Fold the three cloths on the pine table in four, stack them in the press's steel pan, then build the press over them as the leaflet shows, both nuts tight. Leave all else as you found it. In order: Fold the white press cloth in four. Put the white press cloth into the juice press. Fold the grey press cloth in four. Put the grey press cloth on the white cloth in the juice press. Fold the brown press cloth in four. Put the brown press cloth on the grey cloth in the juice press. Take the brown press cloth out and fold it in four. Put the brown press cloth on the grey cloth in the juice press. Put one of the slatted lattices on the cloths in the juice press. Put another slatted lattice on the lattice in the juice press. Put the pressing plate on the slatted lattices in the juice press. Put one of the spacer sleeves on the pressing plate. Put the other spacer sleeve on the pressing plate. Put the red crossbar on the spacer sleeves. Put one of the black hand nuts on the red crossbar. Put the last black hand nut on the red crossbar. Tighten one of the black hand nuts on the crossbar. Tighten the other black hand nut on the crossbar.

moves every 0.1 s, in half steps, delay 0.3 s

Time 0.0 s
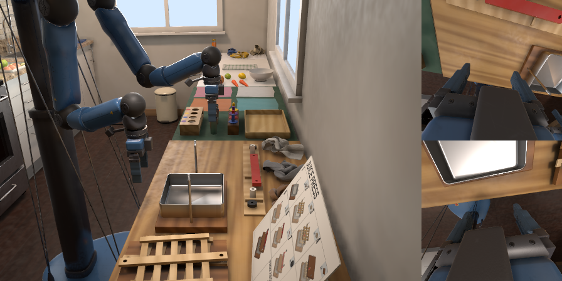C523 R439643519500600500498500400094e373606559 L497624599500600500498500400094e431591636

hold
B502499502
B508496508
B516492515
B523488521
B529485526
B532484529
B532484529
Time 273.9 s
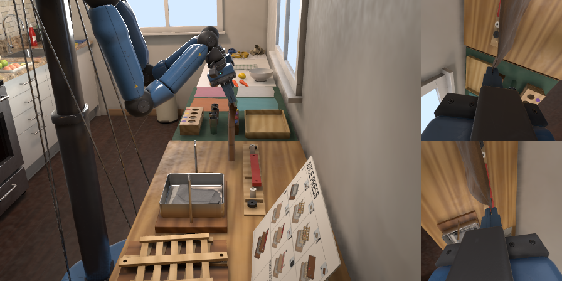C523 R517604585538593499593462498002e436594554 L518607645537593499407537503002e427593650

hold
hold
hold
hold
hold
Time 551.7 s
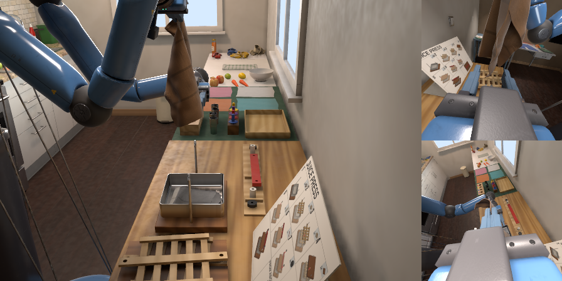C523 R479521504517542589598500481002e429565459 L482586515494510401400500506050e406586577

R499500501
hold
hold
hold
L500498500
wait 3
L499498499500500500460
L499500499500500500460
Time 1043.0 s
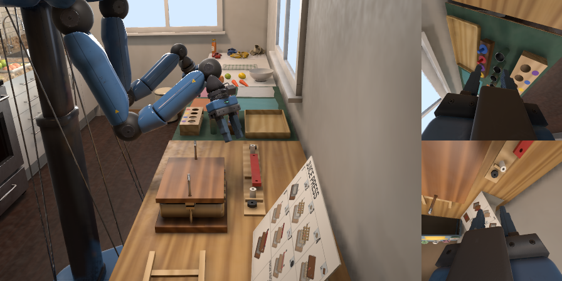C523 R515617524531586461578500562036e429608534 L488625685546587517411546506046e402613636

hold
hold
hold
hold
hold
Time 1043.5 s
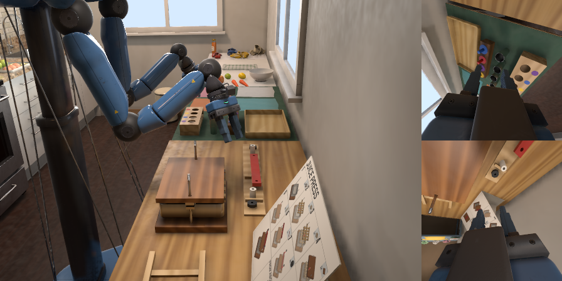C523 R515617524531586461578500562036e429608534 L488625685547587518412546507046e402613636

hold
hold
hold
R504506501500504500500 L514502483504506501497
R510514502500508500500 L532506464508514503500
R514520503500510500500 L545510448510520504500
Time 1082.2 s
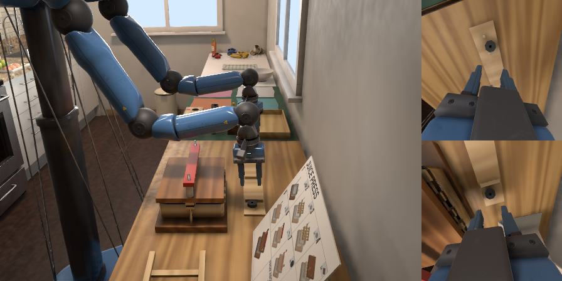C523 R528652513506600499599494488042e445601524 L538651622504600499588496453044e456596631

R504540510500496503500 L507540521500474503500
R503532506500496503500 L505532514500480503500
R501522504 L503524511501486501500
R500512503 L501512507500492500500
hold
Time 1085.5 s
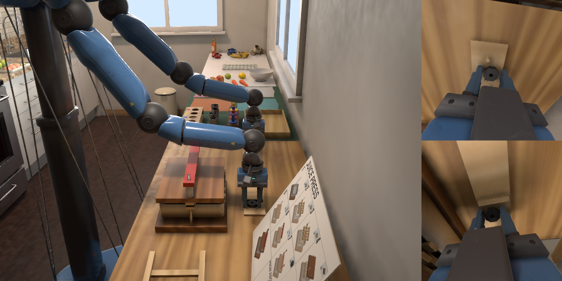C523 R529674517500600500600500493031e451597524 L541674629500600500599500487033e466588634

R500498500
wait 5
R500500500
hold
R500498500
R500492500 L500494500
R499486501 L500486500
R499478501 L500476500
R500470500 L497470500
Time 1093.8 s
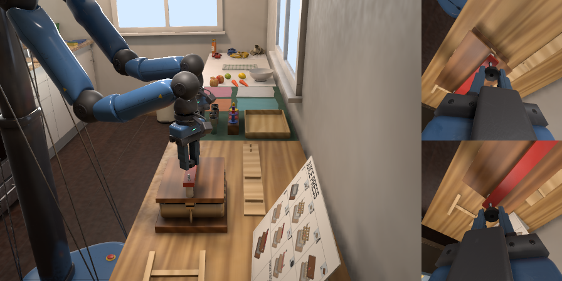C523 R481622490500600500566500575030e408584515 L483622551500600500586500551031e419569598

R496506499 L499506499
R497510497 L497510497
R497512497 L497510497
R496510499 L497512497
R497510500 L499510499
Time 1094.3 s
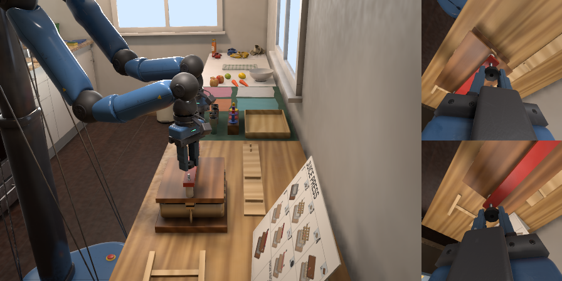C523 R481623490500600500566500575030e408584515 L483623550500600500586500551031e419569598

R500508500 L499508501
R500506500 L499506501
R500504500 L500506500
R499504501 L500504500
hold
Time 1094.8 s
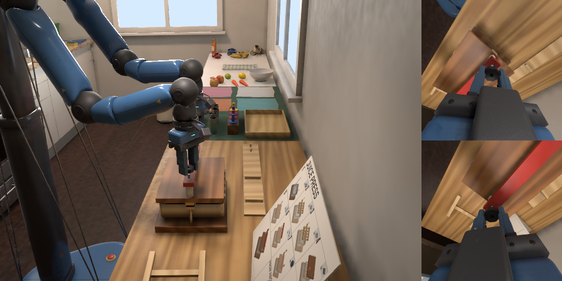C523 R480626489500600500566500575030e407585515 L482626550500600500586500551031e418569598

hold
R500498500
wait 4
R497498500
L497498500
hold
hold
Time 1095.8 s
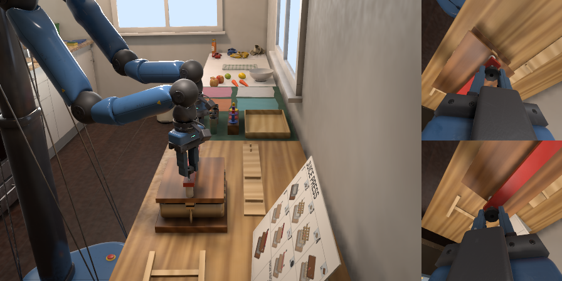C523 R480627489500600500566500575030e407585515 L482627550500600500586500551031e418569598

L500500500
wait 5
R501498499
R503500500 L501500501
L503502500
R500502500
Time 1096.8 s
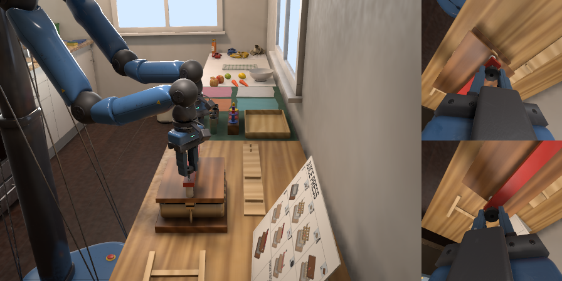C523 R480627489500600500566500575030e406585515 L482627550500600500586500551031e418569598

R500504500 L500502500
R500504500 L499504501
R500504500 L499506501
R499504501 L500504500
hold
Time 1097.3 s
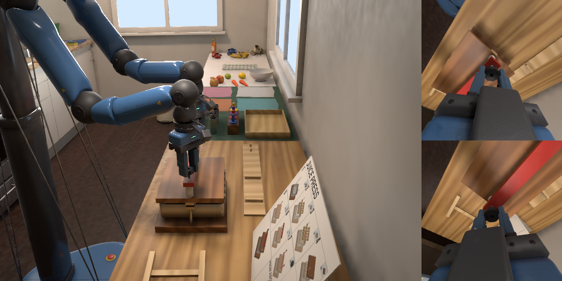C523 R481627489500600500566500575030e407585515 L482627550500600500586500551031e419569598

R500502500
hold
hold
L497500500
R500502500 L499502499
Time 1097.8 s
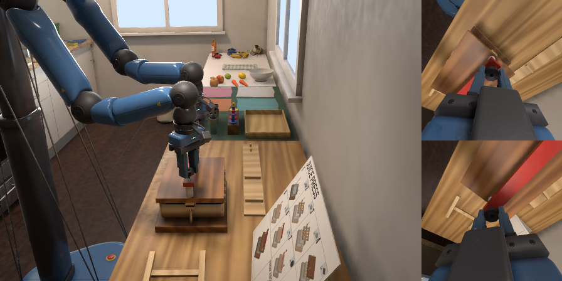C523 R481628489500600500566500575030e406585515 L482628550500600500586500551031e419569598

L500504500
R500502500
hold
hold
hold
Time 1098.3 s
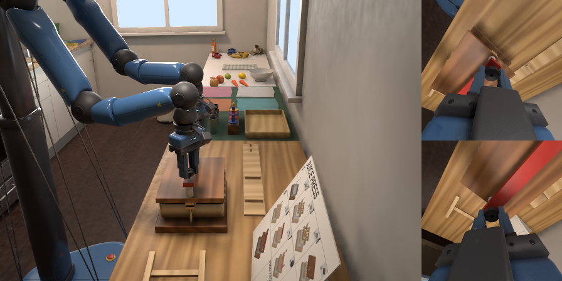C523 R481629489500600500566500575030e406585515 L482629550500600500586500551031e419569598

R499500499500544500500 L500500500500544500500
R499500499500588500500 L500500500500588500500
R500500500500600500500 L500500500500600500500
R500500500500600500500 L500500500500600500500
R500500500500602500500 L500500500500602500500
R500500500500602500500 L500500500500602500500
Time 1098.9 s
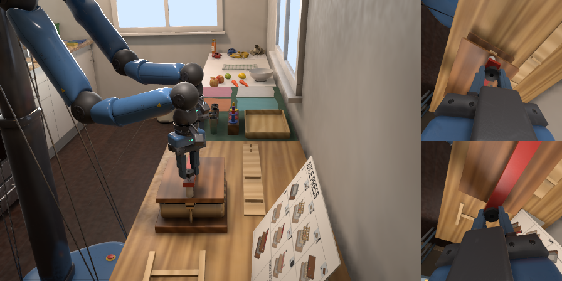C523 R480629489500600500587500549030e406585515 L482629550500600500598500520031e419569598

R500500500500602500500 L500500500500602500500
R500500500500602500500 L500500500500602500500
R500500500500602500500 L501500499500602500500
R500500500500602500500 L501500499500602500500
R500500500500602500500 L501500499500602500500
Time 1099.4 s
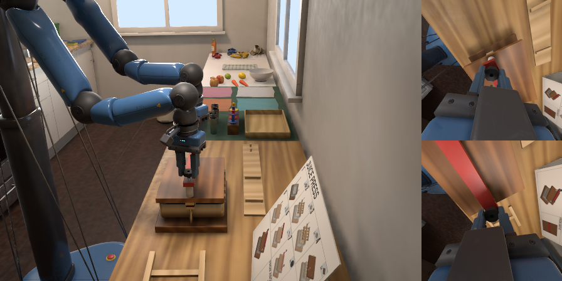C523 R480629489500600500590500456030e406585515 L482629550500600500572500430031e418569598

R500500500500602500500 L503500500500602500500
R500500500500600500500 L501500499500602500500
R500502500500602500500 L501498499500602500500
R500502500500602500500 L501498499499602499500
R500500500500602500500 L503500497499602499500
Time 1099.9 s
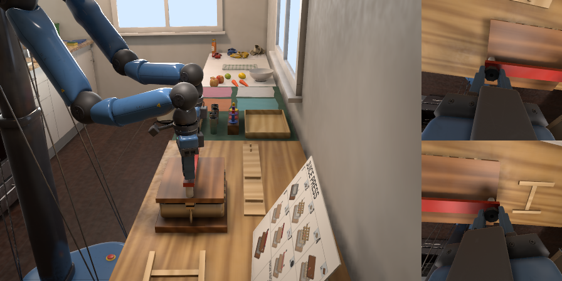C523 R480629489500600500513500401030e406585515 L482629550500600500482500402031e419569598

R501498499500602500500 L503500497500602500500
R501500499501602499500 L501498496500602500500
R501502499501602499500 L501498496499602499500
R500500500500602500500 L500500497499602499500
R500500500500602500500 L500500497500602500500
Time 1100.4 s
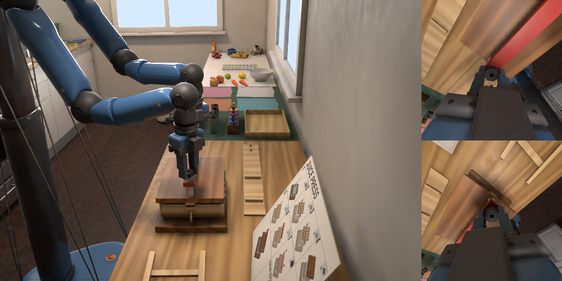C523 R480629489500600500425499434030e406585515 L482629550499600500408500461031e419569598

R500500500500602500500 L500500497500602500500
R499500499500602500500 L500500497500602500500
R500500500500602500500 L500498497499602499500
R500500500500602500500 L500498497499602499500
R500500500500602500500 L500500497500602500500
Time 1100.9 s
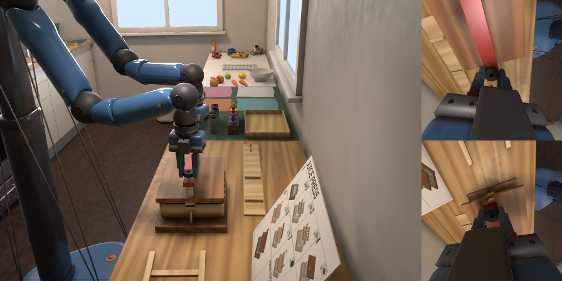C523 R480629489500600500403500526030e406585515 L482629550500600501416499554031e419569598

R499500499500602500500 L499500499500602500500
R499500499500594500500 L499500499500596500500
R500500500500558500500 L499500499500558500500
L499500499500520500500
R500498500
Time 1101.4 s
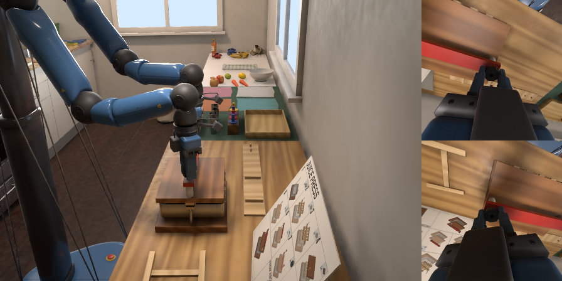C523 R480630489500600500477500597030e406585515 L482629550500600500508500600031e418569598

R500498500499500499500
hold
R499500499500500500500
R499500499501500501510 L500498500499500501510
hold
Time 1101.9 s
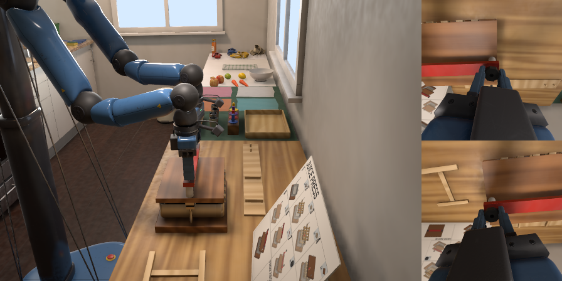C523 R481629489500600500493500600030e406585515 L482630550500600500525499597031e418569598

hold
hold
hold
hold
R500498500499494499500 L500500500500492500500
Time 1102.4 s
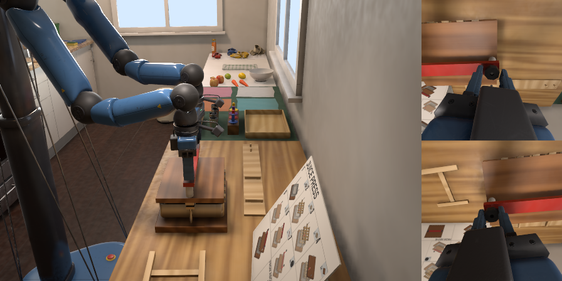C523 R480630489500600500494500600040e406585515 L482629550500600500525500597041e419569598

R500498500500456500500 L500500500500456500500
R499500501500418500500 L500500500500418500500
R499500501500402500500 L499500499500402500500
R500500500500398500500 L497498500500398500500
R500500500500398500500 L499498501500398500500
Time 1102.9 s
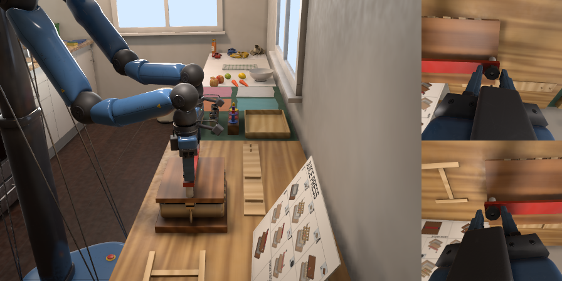C523 R481629489500600500479500598040e406585515 L482630550500600500510500599041e419569598

R500500500500398500500 L500500500500398500500
R499498501500398500500 L500500500500398500500
R500498500500398500500 L500500500500398500500
R500500500500398500500 L499500501500398500500
R500500500500398500500 L499498501500398500500
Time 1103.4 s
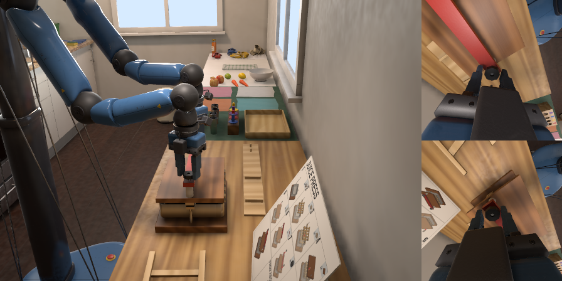C523 R481630489500600500408500538040e406585515 L482630550500600500424500565041e419569598

R499500501500398500500 L500498500500398500500
R499498501500398500500 L500500500500398500500
R500498500500398500500 L500500500500398500500
R500500500500398500500 L500500500499398501500
R500500500500398500500 L500500500499398501500
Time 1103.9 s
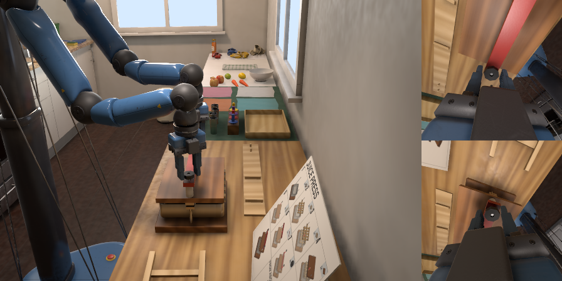C523 R480630489500600500423500437040e406585515 L482629550500600500407500463041e418569598

R500500500499398501500 L500498500500398500500
R499498499499398501500 L500498500500398500500
R499498501500398500500 L499498501500398500500
R500500500500398500500 L499500501500398500500
R500500500500398500500 L499500499500398500500
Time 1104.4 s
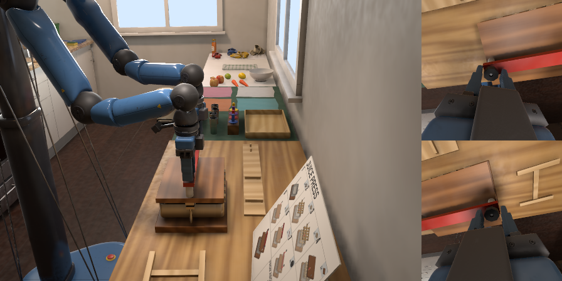C523 R481630489500600500510500400040e406585515 L482629550500600500479500402041e419569598

R500498500500398500500 L499500499500398500500
R500498500500400500500 L500498500500398500500
R500500500500398500500 L500500500500398500500
R499500501500398500500 L500500500499398499500
R499500501500398500500 L500498500499398499500
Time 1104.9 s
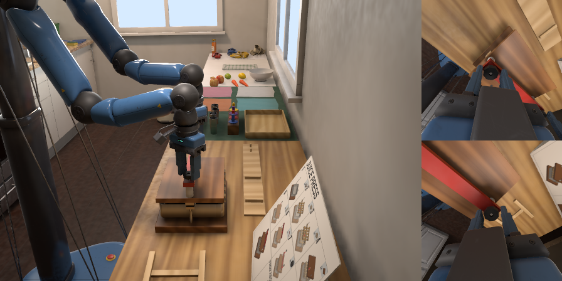C523 R481629489500600500588500453040e406585515 L482630550500600500569500428041e419569598

R500498500500398500500 L499498501500398500500
R500498500500398500500 L499500501500398500500
R499500499500406500500 L500500500500406500500
R500500500500442500500 L500500500500442500500
R500500500500480500500 L500500500500480500500
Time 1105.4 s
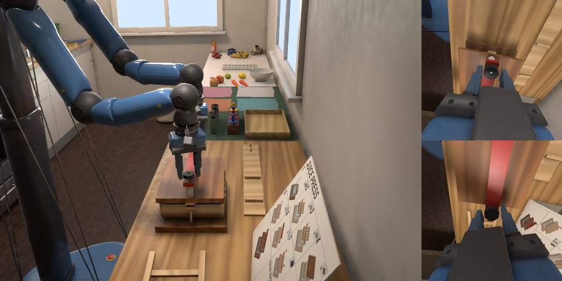C523 R481630489500600500592500538040e406585515 L482629550500600500600500508041e418569598

hold
hold
R499502501 L500502500
R499506501 L500504500
L499504501
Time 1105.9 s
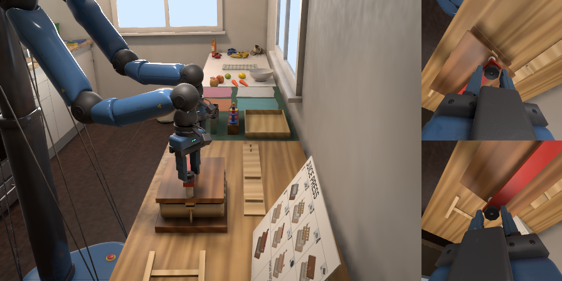C523 R481630489500600500566500575040e406585515 L482630550500600500586500551041e419569598

hold
hold
R500498500500500500460 L500498500500500500460
hold
hold
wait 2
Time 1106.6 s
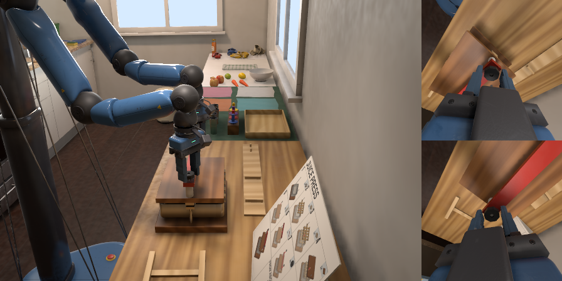C523 R481630489500600500566500575040e406585515 L482630550500600500586500551041e419569598

hold
hold
R500502500 L500502500
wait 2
R500502500500544500500 L500502500500544500500
R500502500500588500500 L500502500500588500500
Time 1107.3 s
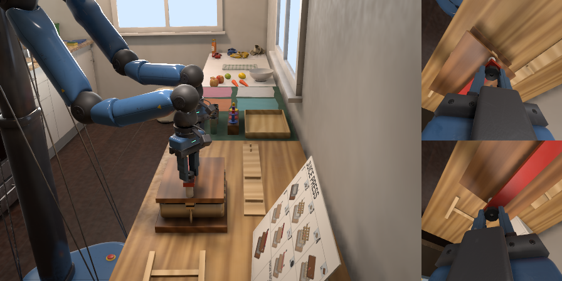C523 R481630489500600500566500575030e406585515 L482630550500600500586500551031e419569598

R500502500500602500500 L500502500500602500500
R500502500500602500500 L500502500500602500500
R500504500500602500500 L500502500500602500500
R500504500500602500500 L501502501500602500500
R500504500500602500500 L503502500500602500500
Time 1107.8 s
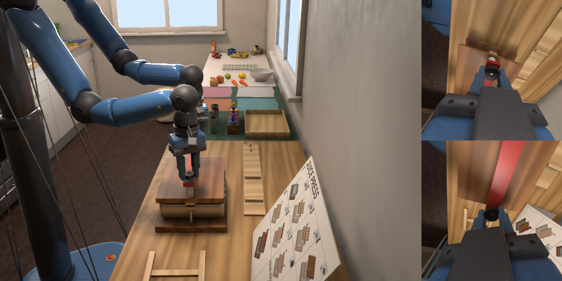C523 R480630489500600500595500532030e406585515 L482630550500600500600500502031e419569598

R500504500500602500500 L503502500500602500500
R501504501500602500500 L503502500500602500500
R503504500500602500500 L503502500500602500500
R503504500500602500500 L504502499500602500500
R503504500500602500500 L504502499500602500500
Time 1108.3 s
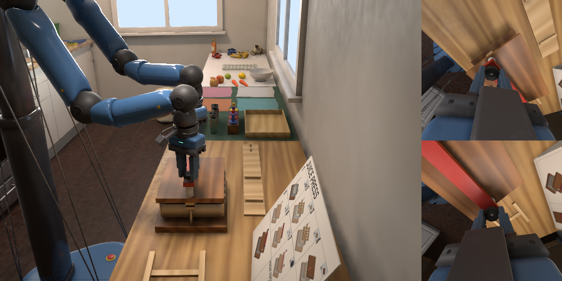C523 R480630489500600500579500439030e406585515 L482630550500600500557500418031e418569598

R503504500500602500500 L503502497500602500500
R501504499500602500500 L503502497500602500500
R501504499500602500500 L503502497500604500500
R501504499500602500500 L504502496500602500500
R503504497500602500500 L504502496500602500500
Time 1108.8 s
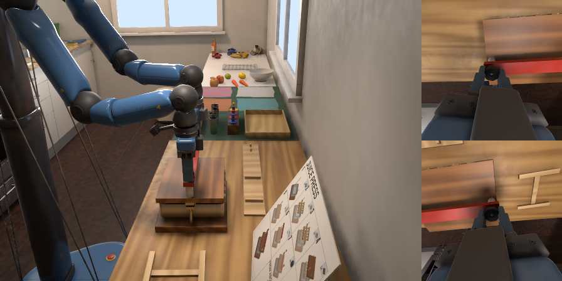C523 R480630489500600500493500400030e406585515 L482631550500600500463500407031e419569598

R503504497500602500500 L503502494500602500500
R503504497500602500500 L501502496500602500500
R503504497500602500500 L501502496500602500500
R501504499500602500500 L501502496500602500500
R500504497500602500500 L500502494500602500500
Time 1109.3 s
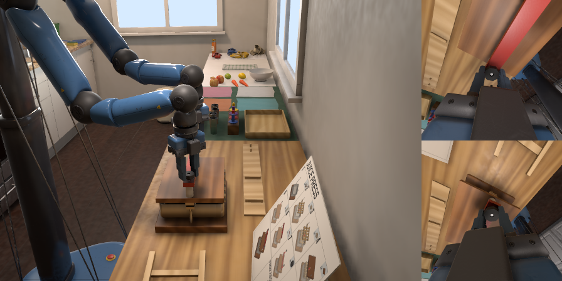C523 R480631490500600500413500450030e406585515 L482631551499600500402499479031e419568598

R500504497500602500500 L500502494500604500500
R500504497500602500500 L500502494500604500500
R500504497500602500500 L499502496500602500500
R500504497500602500500 L499502496500602500500
R500504497500602500500 L499502496500602500500
